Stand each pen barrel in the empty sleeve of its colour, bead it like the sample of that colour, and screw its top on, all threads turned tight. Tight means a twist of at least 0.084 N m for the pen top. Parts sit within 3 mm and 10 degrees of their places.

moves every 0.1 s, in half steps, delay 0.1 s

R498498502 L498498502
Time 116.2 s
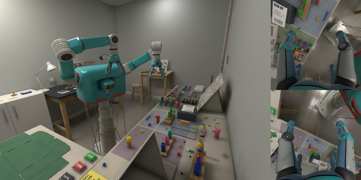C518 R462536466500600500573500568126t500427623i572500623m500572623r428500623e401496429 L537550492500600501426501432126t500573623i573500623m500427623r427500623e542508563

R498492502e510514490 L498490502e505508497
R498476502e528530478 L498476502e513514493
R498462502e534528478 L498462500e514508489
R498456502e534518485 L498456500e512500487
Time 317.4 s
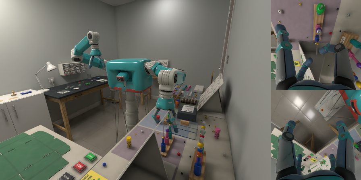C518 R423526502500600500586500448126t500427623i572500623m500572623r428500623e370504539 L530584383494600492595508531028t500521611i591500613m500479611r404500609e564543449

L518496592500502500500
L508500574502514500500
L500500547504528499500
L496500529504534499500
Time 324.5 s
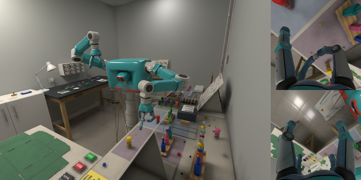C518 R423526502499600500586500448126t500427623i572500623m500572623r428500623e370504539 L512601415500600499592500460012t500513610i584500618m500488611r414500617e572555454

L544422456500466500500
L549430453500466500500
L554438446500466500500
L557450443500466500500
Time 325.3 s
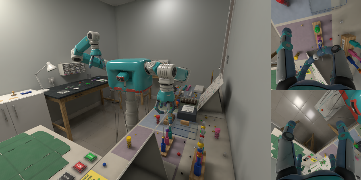C518 R423526502499600500586500448126t500427623i572500623m500572623r428500623e370504539 L534580392500600501600500507012t500513610i582500619m500488611r414500617e571542452

L509514494
hold
hold
hold
hold
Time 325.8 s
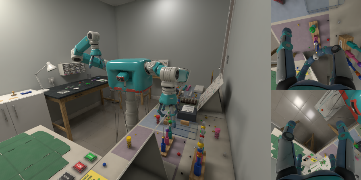C518 R423526502499600500586500448126t500427623i572500623m500572623r428500623e370504539 L536582390500600500600500508012t500513610i582500619m500488611r414500617e571542452

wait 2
L502512498
L502526498
L500526498
L500520500
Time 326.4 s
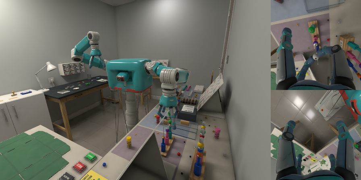C518 R423526502499600500586500448126t500427623i572500623m500572623r428500623e370504539 L536585390501600500600500508012t500513610i582500619m500488611r414500617e571544452

L500516502
L500516502
L500524502
L500532502
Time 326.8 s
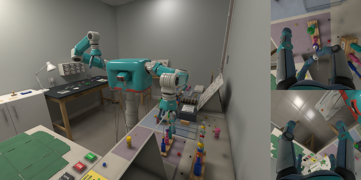C518 R423526502499600500586500448126t500427623i572500623m500572623r428500623e370504539 L536589389501600500600499508012t500513610i582500619m500488611r414500617e571546452

L499532504
L499526504
L500514502
hold
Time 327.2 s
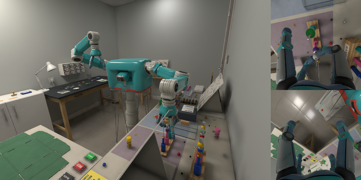C518 R423526502499600500586500448126t500427623i572500623m500572623r428500623e370504539 L536597390500600500600500508012t500513610i582500619m500488611r414500617e571549453

hold
hold
Lt500498499m500503498
Lt500501500m500501500
Lt500502500m500498500
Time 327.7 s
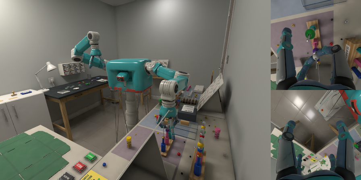C518 R423526502499600500586500448126t500427623i572500623m500572623r428500623e370504539 L536598390501600500600500508012t500513610i582500619m500488611r414500617e571549453

Lt500503500m500497500
Lt500503500m500496500
Lt500505500i504500497m500493500r497500498
Li509500494r495500496
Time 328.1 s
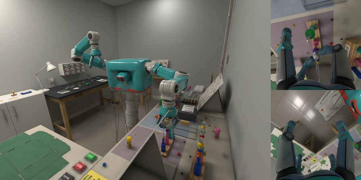C518 R423526502499600500586500448126t500427623i572500623m500572623r428500623e370504539 L536598390501600500600500508019t500517611i582500619m500485611r414500617e571549453

Li510500493r493500494
Li510500493r494500495
Li507500494r494500495
hold
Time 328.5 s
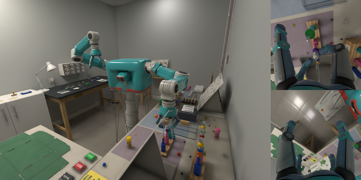C518 R423526502499600500586500448126t500427623i572500623m500572623r428500623e370504539 L536598390501600500600500508027t500520611i592500612m500480611r409500613e571549453

Lr495500495
Lr497500497
Li501500499r497500497
Lr498500498
L500480502t500499500m500502499r497500497
L500452502t500497499i497500502m500505498r499500499
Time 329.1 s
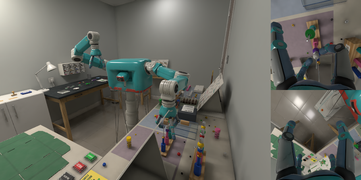C518 R423526502499600500586500448126t500427623i572500623m500572623r428500623e370504539 L536598390501600500600500508027t500520611i596500609m500480611r407500612e571549453

L505432503t500499500i501500500m500501500r496500497
L511424506t500498499i499500501m500504498r498500498
L535430513500498502500t500500501i502500499m500499501r495500495
L566448523500496502500r497500497e546474523
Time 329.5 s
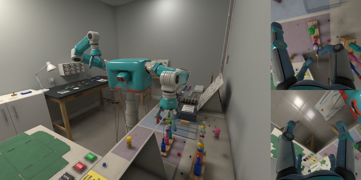C518 R423526502500600500586500448126t500427623i572500623m500572623r428500623e370504539 L537585390501600499600500508023t500519610i596500609m500482610r407500612e572543453

L588464530502496500500r498500498e559478537
L595470533500494500500
L595476533500494500500r498500498
L595482533500496500500r498500498
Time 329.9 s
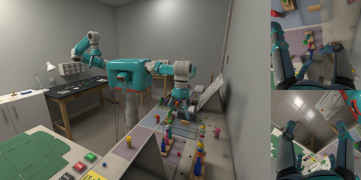C518 R423526502500600500586500448126t500427623i572500623m500572623r428500623e370504539 L554576396500600500599500511023t500519611i597500608m500482611r409500613e584537461

L597490534500496500500
L597496534500494500500r497500497
L595506533500494500500
L591524532500494500500
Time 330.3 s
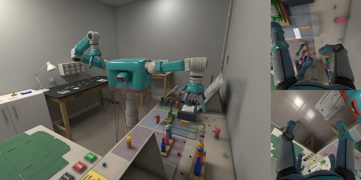C518 R423526502500600500586500448126t500427623i572500623m500572623r428500623e370504539 L572574403500600500599500514024t500519611i597500608m500482611r410500614e595526473

L584542529500494500500
L577556525500496500500
L570568522500496500500
L562576522500494500500
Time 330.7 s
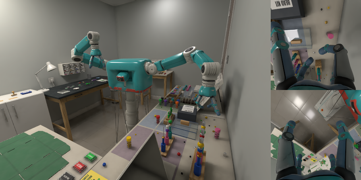C518 R423526502500600500586500448126t500427623i572500623m500572623r428500623e370504539 L593583410500600500598500519024t500519611i597500608m500482611r410500614e596513481

L556582521500494500500
L553584519500494500500
L548582516502494500500
L540578514
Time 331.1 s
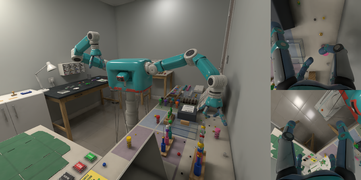C518 R423526502500600500586500448126t500427623i572500623m500572623r428500623e370504539 L605599414499600500597501523024t500519611i597500608m500482611r410500614e599518480

L529568510500498500500
L516550507
L507530503
hold
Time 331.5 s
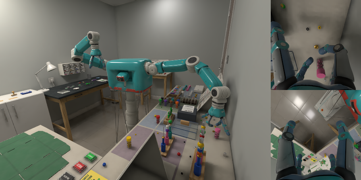C518 R423526502499600500586500448126t500427623i572500623m500572623r428500623e370504539 L613617417499600501597501525024t500519611i597500608m500482611r410500614e601530480

hold
L500496502
L500498502
hold
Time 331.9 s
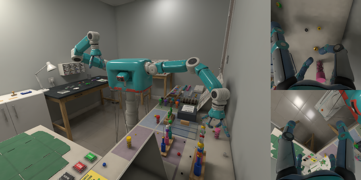C518 R423526502499600500586500448126t500427623i572500623m500572623r428500623e370504539 L613618417499600500597501525024t500519611i597500608m500482611r410500614e601531480

hold
hold
L500514502
L500528502
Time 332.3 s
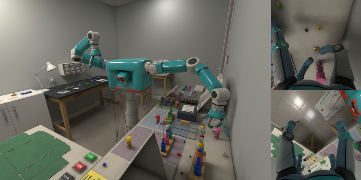C518 R423526502499600500586500448126t500427623i572500623m500572623r428500623e370504539 L613618417499600501597500525024t500519611i597500608m500482611r410500614e601531480

L500530502
L500522502
L500516502
L500510500
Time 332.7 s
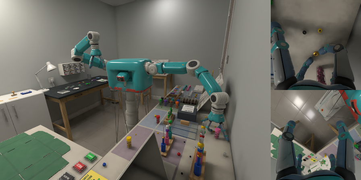C518 R423526502499600500586500448126t500427623i572500623m500572623r428500623e370504539 L613625417499600501597501525024t500519611i597500608m500482611r410500614e602536479

L500506500r495500496
Lr495500496
Lr495500496
L500500502500500500500r496500496
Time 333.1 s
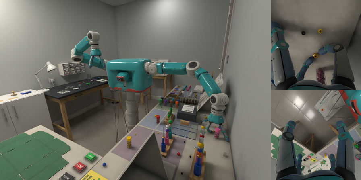C518 R423526502499600500586500448126t500427623i572500623m500572623r428500623e370504539 L613626417500600500597500525023t500518611i597500608m500482611r407500612e602538479

Lr498500498
hold
Lt500497501m500504501
L500496502t500496500m500505500
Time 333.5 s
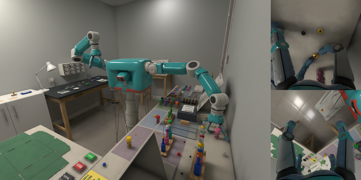C518 R423526502499600500586500448126t500427623i572500623m500572623r428500623e370504539 L613626417500600500597500525023t500518611i597500608m500482611r406500610e602538479

L500494502t500496500
Lt500496500m500505500
Lt500496500m500505500
L500496500t500496500m500505500
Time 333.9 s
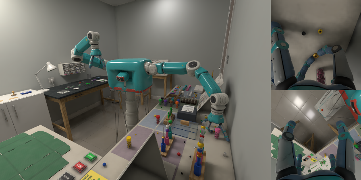C518 R423526502499600500586500448126t500427623i572500623m500572623r428500623e370504539 L613626417500600500597500525014t500514611i597500608m500486611r406500610e602537479

Lm500503500
Lt500499498i499500501m500503497r499500499
Lt500498497i497500503m500506495r501500501
Li495500504r503500502
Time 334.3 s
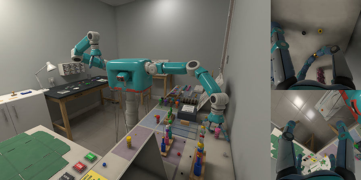C518 R423526502499600500586500448126t500427623i572500623m500572623r428500623e370504539 L613625417500600500597500525009t500511611i596500608m500489612r406500610e602537479

Lt500496498i494500505m500506496r504500503
Lt500495498i495500504r505500504
Lt500497499i495500504m500504498r505500504
Lm500503499
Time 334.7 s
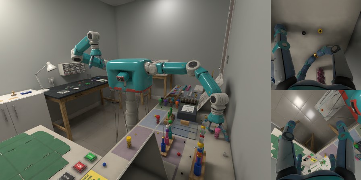C518 R423526502499600500586500448126t500427623i572500623m500572623r428500623e370504539 L613626417500600500597500525009t500512611i591500613m500489611r410500614e602537479

Li499500501m500504498r500500499
Lm500505497
Lt500497498
L500498502i499500501r499500500
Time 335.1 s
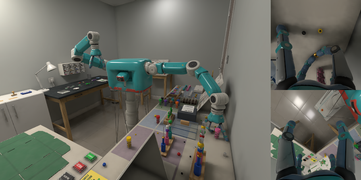C518 R423526502499600500586500448126t500427623i572500623m500572623r428500623e370504539 L613625417500600500597500525009t500511611i590500614m500489611r412500615e602537479

L500490502i498500501m500506496
L500478500i498500502m500505497r501500500
L500466500t500498498m500504497
L498456498i499500501m500504498r501500501
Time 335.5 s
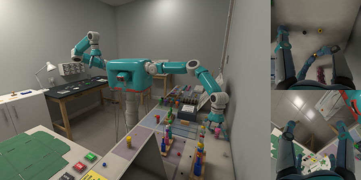C518 R423526502499600500586500448126t500427623i572500623m500572623r428500623e370504539 L613623417499600500597500525009t500512611i588500615m500489611r413500616e602535479

L483442489500502500500i500500499r502500501
L466432476500506500500t500498499i502500499r502500501
L450430466500510500500i502500498r499500499
L438432460500512500500i504500497r499500499
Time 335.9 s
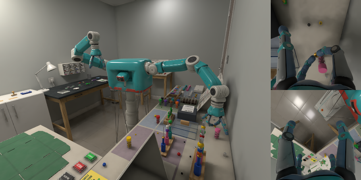C518 R423526502499600500586500448126t500427623i572500623m500572623r428500623e370504539 L610614415500600500597500524009t500512611i587500616m500489612r414500617e600528479

L436434458500512500500
L434434459500512500500
L430434462500512500500
L425438467500512500500
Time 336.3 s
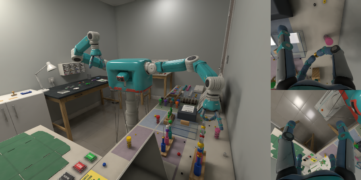C518 R423526502499600500586500448126t500427623i572500623m500572623r428500623e370504539 L597599406500600500599500515009t500512611i588500615m500490612r414500616e598528475

L421444474500512500500
L416448481500512500500
L410454491500512500500
L406460502500512500500
